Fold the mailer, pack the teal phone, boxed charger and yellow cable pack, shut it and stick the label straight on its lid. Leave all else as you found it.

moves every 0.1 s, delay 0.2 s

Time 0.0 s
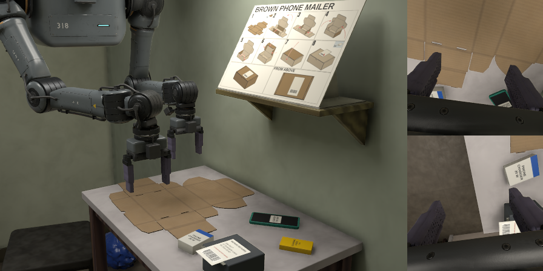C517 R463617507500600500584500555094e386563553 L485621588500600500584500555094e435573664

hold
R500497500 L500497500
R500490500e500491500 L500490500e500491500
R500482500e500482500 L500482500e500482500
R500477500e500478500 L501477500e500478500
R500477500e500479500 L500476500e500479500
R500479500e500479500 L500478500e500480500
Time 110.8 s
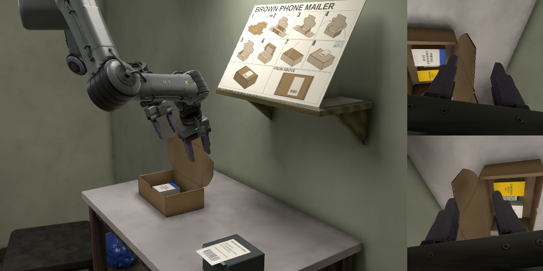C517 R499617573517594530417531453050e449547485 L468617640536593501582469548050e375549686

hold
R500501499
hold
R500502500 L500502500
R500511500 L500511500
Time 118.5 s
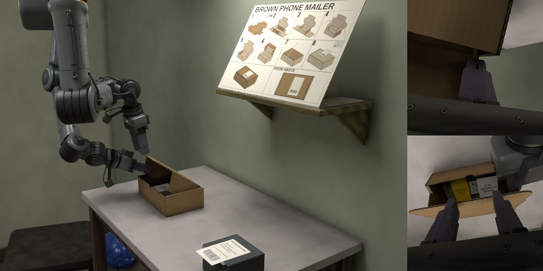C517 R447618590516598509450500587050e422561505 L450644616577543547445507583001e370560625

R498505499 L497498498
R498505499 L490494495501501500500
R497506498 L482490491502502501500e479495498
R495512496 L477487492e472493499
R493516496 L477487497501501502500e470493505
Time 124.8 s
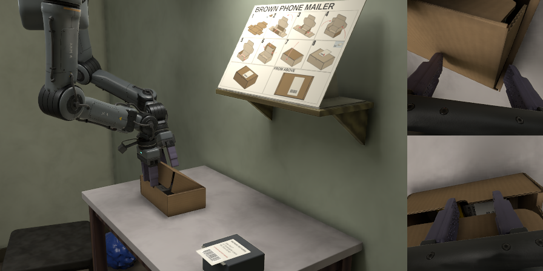C517 R454649596505600503450500587050e406562524 L469644620527591467454542579090e384557670

R496500498 L496514497512503506500
R492497496 L495514497511503506500
R487495493502500498500 L495514497511503506500
R481495490504500495500 L495514498511503506500
R475493489506499491473 L495513498511502506500
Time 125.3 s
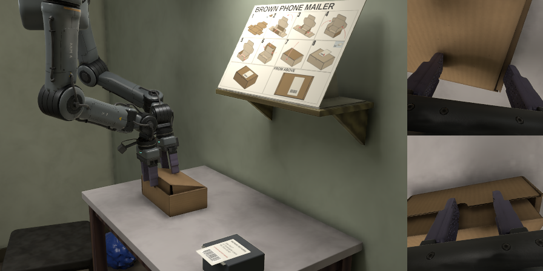C517 R454648595506600503449501586051e405562523 L470647618514598488457517589089e392558665

R478489486506499488500 L496511498511500505500
R489486481505499487500 L496509498510500505500
R498483477505499488500 L496506499507501504500
R499482477506500490500 L495506500505501503500
R500481476506500491500 L495506500505501503500
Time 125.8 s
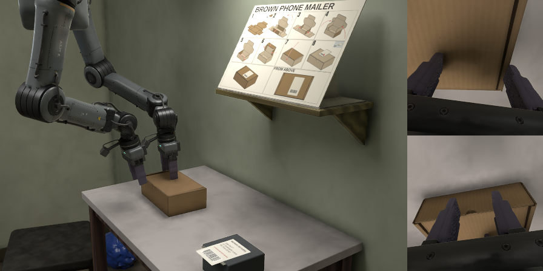C517 R446643587521597512449500586041e397559506 L469649618506600507463496593089e400559659

R501483477505500491500 L494507500506501503500
R500490486503500494500 L494507500
R499497495 L494506500502500501500
L494498501499499499500
L493487503496497497460
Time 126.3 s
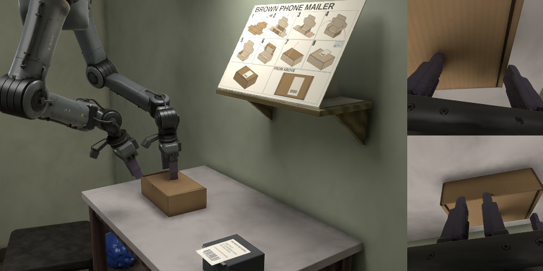C517 R446634576536591521449500586024e394553489 L469648617503599512464490593090e401559657

R499500501 L491474508494494493460
L488466515493492489460e460495531
L483463517493491487500
L483464517494491487460
L489477509496494492469
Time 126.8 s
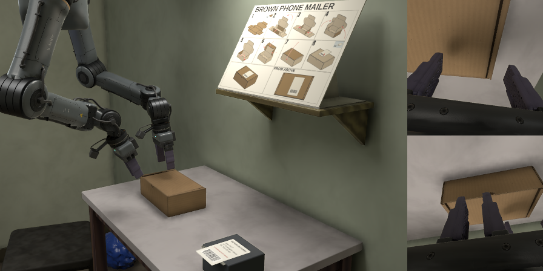C517 R446634576536591521449500586024e394553489 L465638621513599503456503590086e388559666

L496492503
L501499499
hold
hold
hold
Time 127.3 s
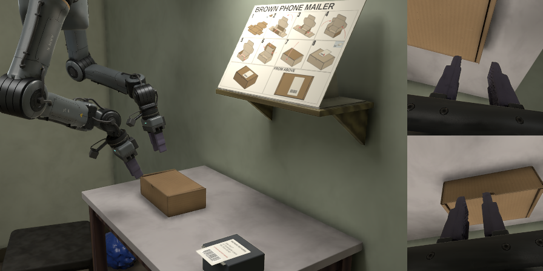C517 R446634576537591521449500586024e394553489 L460628625525597499450514585040e377554676

hold
L500500500
R500500500e498503499 Le499503501
Re497507498 L500499500e497509499
Re498511497 Le495515495
R500499500e499514497 Le493520491
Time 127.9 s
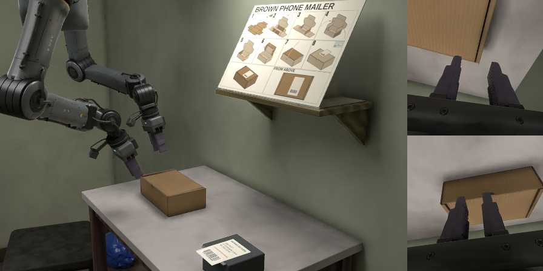C517 R446634576537591521449500586024e394554489 L460628625525597499449514585040e377555676

Re500517497 Le492523487
Re500518497 Le491525483
Re500518498 Le490526478
R500501499e500518499 L500501500500500500500e490525476
Re500516500 Le491523475
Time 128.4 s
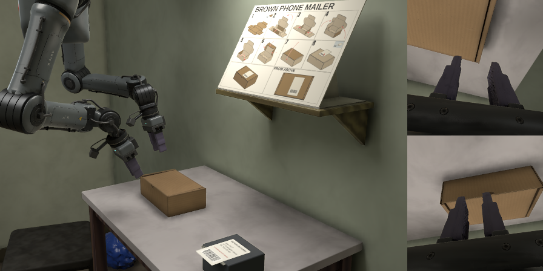C517 R446634576536591521449500586024e393562488 L460628625525597499449514585040e373566670

Re499513501 Le494518477
Re499510501 Le496513483
R500501501 L500501500
hold
hold
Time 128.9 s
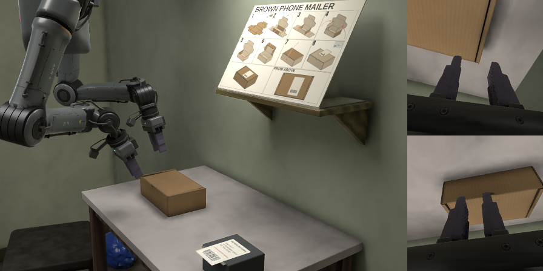C517 R446634576536591521449500586024e393570488 L460628625525597498450515585040e369577658

hold
hold
R510502479497495494500 L500500500
R519503457493489487500
R523503447491487484500
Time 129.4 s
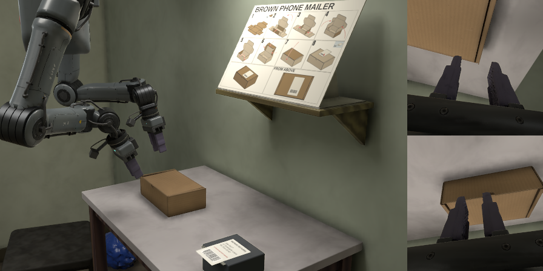C517 R446634576537591521449500586024e393570488 L460628625525597499450514585040e369577658

R523502450491487484500
R523502453491487484500e522476461
R523503451491487484500
R523503451491487484500
R522502452491487484500
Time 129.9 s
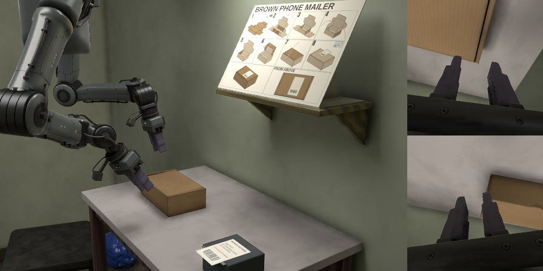C517 R458636548558580518434532568024e402558466 L460628625525597499450514585040e369577657

R522502452490487484500
R522502452490487485500
R522502452491487485500
R522502452491487484500
R521502453491487484500
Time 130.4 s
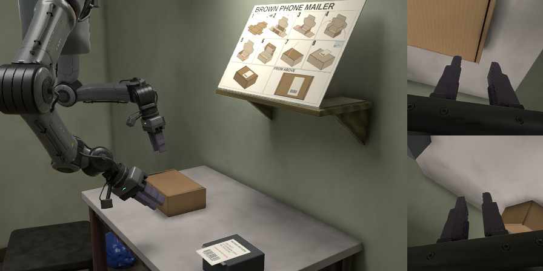C517 R469637524573565521433560545024e412544452 L460628625525597499450514585040e369577657

R521501453491487484500
R521501453491487485500
R521502454491487485500
R520502454491487484500
R519502454491488484500
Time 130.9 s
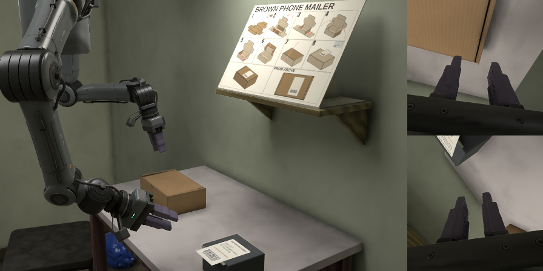C517 R481638497583546531447583517024e417537447 L460628625525597499450514585040e369577657

R520502454491488485500
R520502457492488486500
R515504471494492490500
R508507487497496495500
R504505496499499498500
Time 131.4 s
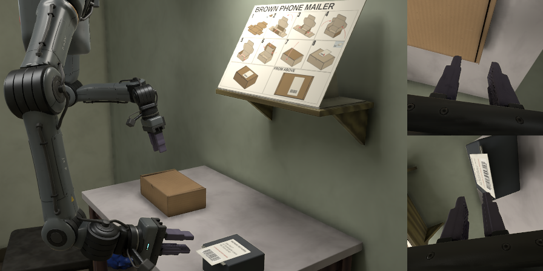C517 R492639470584527547474596490024e417546453 L460628625525597499450514585040e369577657

hold
hold
R500500500
hold
hold
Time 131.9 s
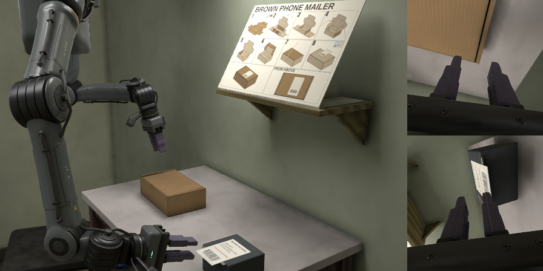C517 R494640469584526548477597488024e417551457 L460628625525597499450514585040e369577657

R504509502500499500500
R508517504500498500500
R510520507e509526527
R510517506500499500500e510523527
R510510506
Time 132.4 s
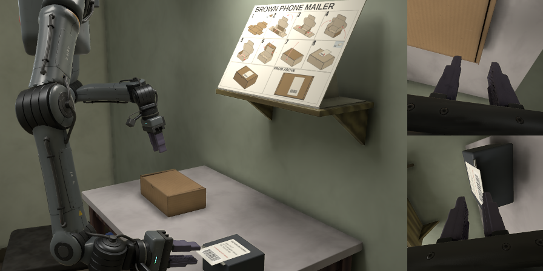C517 R496645470583526549478597488024e418556462 L460628625525597499449514585040e369577657

R510504505
R510501505
R509500506
R505500504
hold
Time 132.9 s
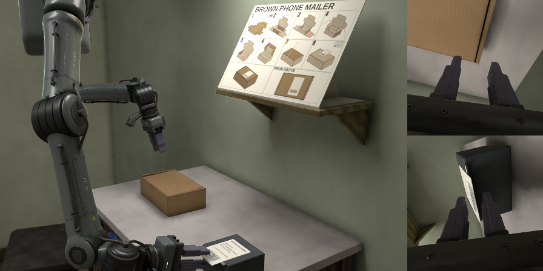C517 R501649473583526550478597487024e422562469 L460628625525597499450514585040e369577657

R500500499
R500500499499500500476
hold
R500500500
hold
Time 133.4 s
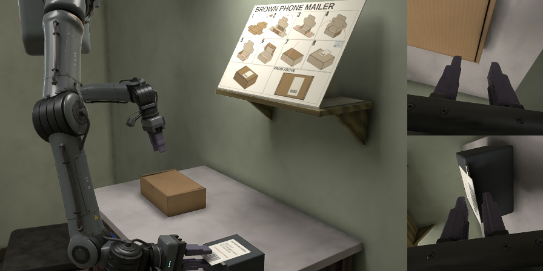C517 R502649474583526550478597486024e423562469 L460628625525597499450514585040e369577657

hold
hold
hold
hold
R499501499 L500500500
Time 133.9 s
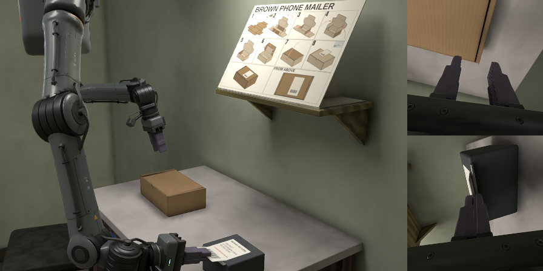C517 R502647474583524550480597488000e423562469 L460628625525597499450514585040e369577657

R498497499 L500500500
R496491498 L500500499
R495487497
R494484496
R495481497
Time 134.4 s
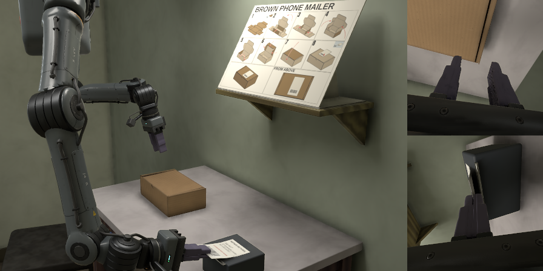C517 R502645473583526550478597487000e423558464 L460628625525597499450514585040e369577657

R494475496
R492472497
R490475506
R489482520
R488491536
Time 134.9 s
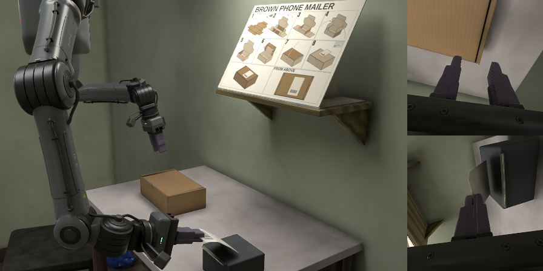C517 R498632472583526550478596486000e423543451 L460628625525597498450514585040e369577657

R487497547
R487500552
R487501552
R487500552
R486500552501500500500e499513508
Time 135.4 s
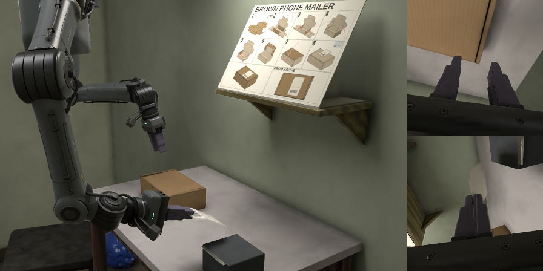C517 R491629494583526550478597486000e423537448 L460628625525597499450514585040e369577657

R486500552
R487500552
R487500552
R487500552500500500500
R486500552
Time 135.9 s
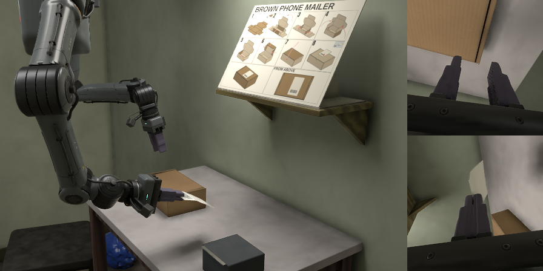C517 R484629523583526550478597487000e421545452 L460628625525597499449514585040e369577657

R486500552
R487500552
R487500552e494525527
R486500552
R487499551
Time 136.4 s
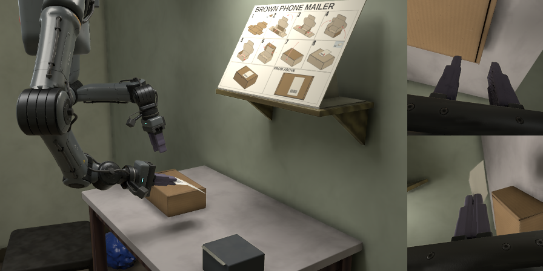C517 R477629552583526549478597487000e416558463 L460628625525597499449514585040e369577657

R486500551
R487500551
R488500550
R489501545500501500500
R493504530
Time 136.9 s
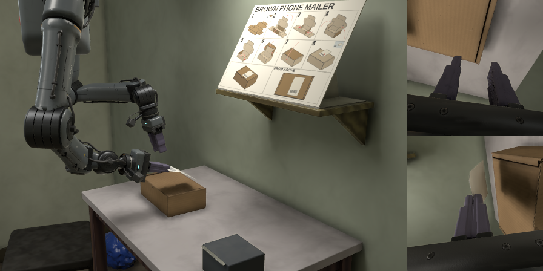C517 R470629581583526549478597487000e411570481 L460628625525597499450514585040e369577657

R497507514
R500506503
hold
hold
hold
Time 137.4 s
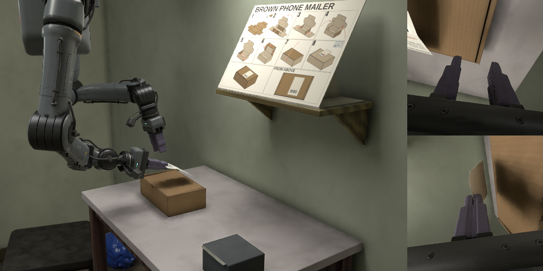C517 R468631592584526549478597487000e408575494 L460628625525597499450514585040e369577657

R499509500500499500500 L516507491503500501500
R498517500 L532514483506500501500
R500517499 L540515481508500501500
R499514499e503502507 L537515481507499501500
R497513499e502502506 L533516478505499501500
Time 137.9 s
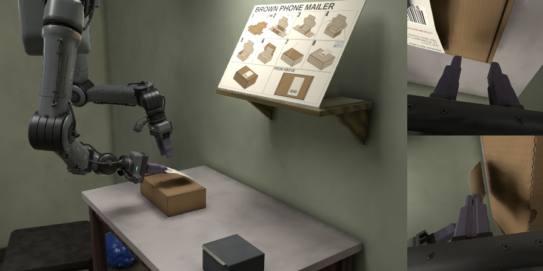C517 R468635592583525549478597487000e408576496 L469632620524597505449509586040e379578661

R498511499 L530517479504500501500
R497511498 L523518480503500501500
R497511497 L515518480
R497510498 L510517483
R497509499500500501510 L508515487
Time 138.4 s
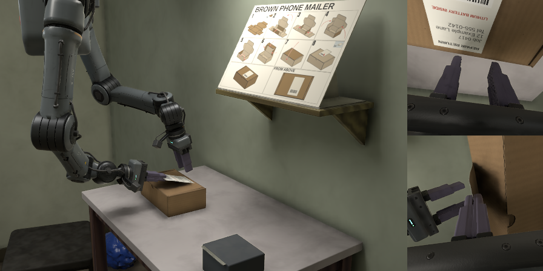C517 R466642591583525549478597487000e407577499 L485642609522597514448499586040e406575658

R498506500500500500509 L505512493
L501509497
L499505500
R500500500
hold
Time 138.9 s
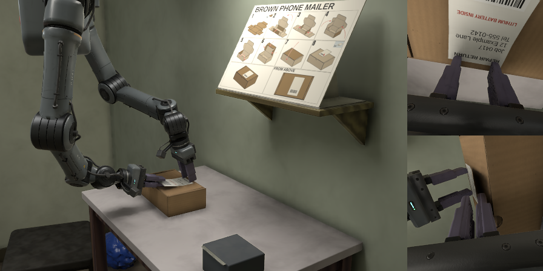C517 R465645591583525549478597487010e406577501 L488648604522597513448500586040e413573655

R499500499
R493499495
R486497491
R482497490
R483499490
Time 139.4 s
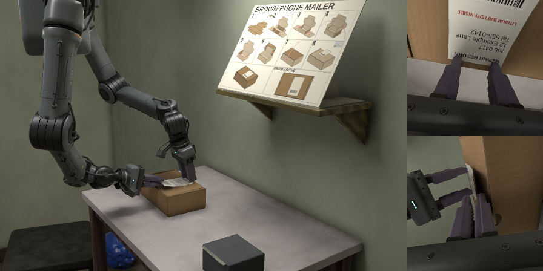C517 R464645589583525549478597487008e406577501 L488648604522597513448500586040e413573655

R485507491
R487517492
R493522496
R500522500
R505514503
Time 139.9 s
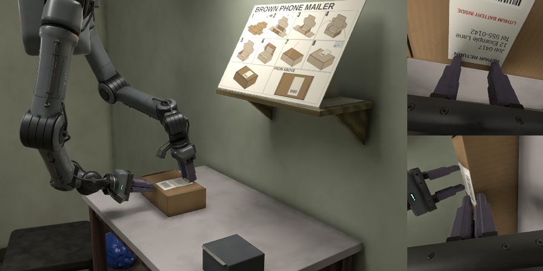C517 R455649585583525549478597487008e401576500 L488648604522597513448500586040e413573655

R508505504 L498503500
R506501503 L491503495
L483504490
R499500500 L477504487
L476504487
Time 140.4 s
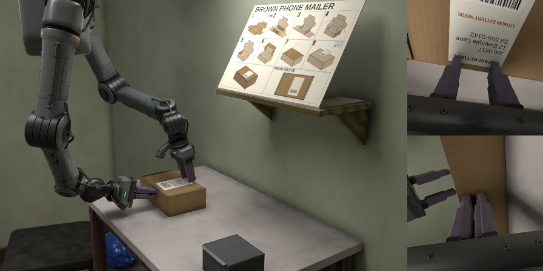C517 R458654586583525549478597487008e401578506 L487648603523596514448500586040e412574655

L476504487
L476504486e494501501
L476504486
L476504487
L475504486
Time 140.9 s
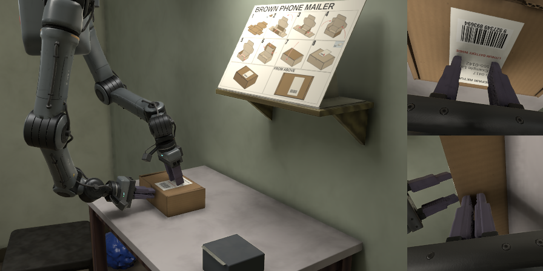C517 R457654586583525550478597487008e401577506 L476648597523596514448500586040e409575656

L478504488
L484504491
L491503496
hold
hold
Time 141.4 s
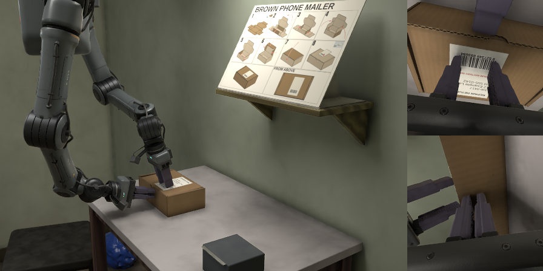C517 R457654586583525550478597487008e401577506 L468648592523596514448500586040e407575656

R495497497 L495493499
R487494493500500501540 L493482500500500501530
R481491489499500501540 L491474507500500500500
R482487488499500500540 L485473515
R481484489500500500540 L480472521
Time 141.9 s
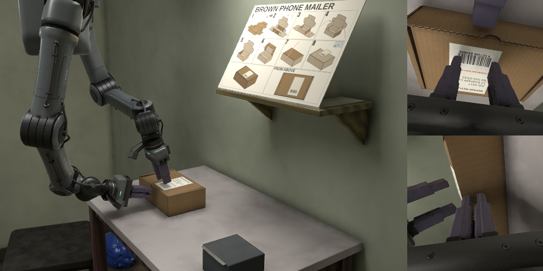C517 R454652584583526549477597487008e400577503 L466643592522597514449500586040e404576656

R481483488501500500540 L477472523
R481483488500500500540 L476472524
R483484489500500499527e496494485 L477474522
R489490494 L486484514
L496494505
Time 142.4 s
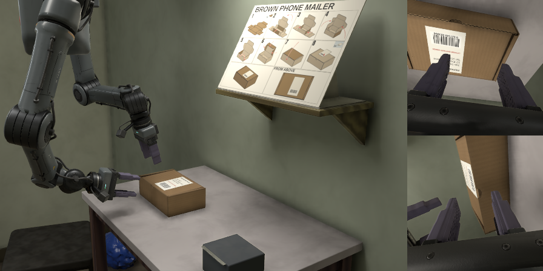C517 R443643577583527549477596487048e395573493 L454628604522597513449500586070e386577662

R501499500 L501499501
hold
hold
hold
hold
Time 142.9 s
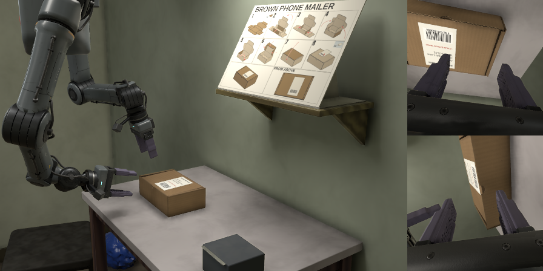C517 R442642576583526549478597487060e395572490 L452625606522597514449500586070e380577664

hold
hold
R500500501
hold
hold
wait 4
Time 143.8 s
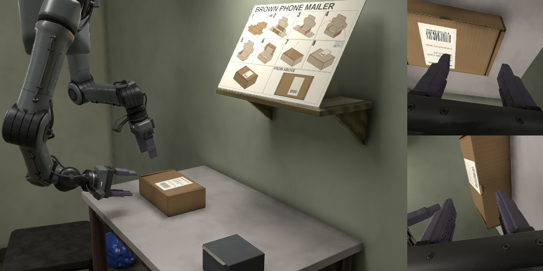C517 R442642576583526549478597487060e395572491 L452625606522597514449500586070e380577664

hold
hold
hold
hold
hold
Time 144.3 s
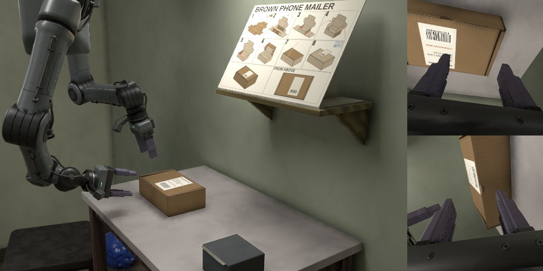C517 R442642577583526549478597487060e395572491 L452625606522597514449500586070e380577664

done
